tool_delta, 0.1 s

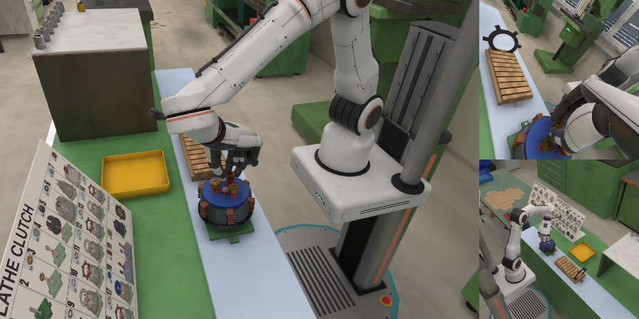R -10 526 665, 3 100 8, 59 -8 81, 14, tips 22 52 176, 33 84 177, 9 90 179, -14 59 84, -31 58 76. Base. Camera 1498, 2 59 81, 100 -4 0

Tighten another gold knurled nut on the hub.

R500500500499494558486t501511497i499494498m500488496r499500499l500501499 B500500500
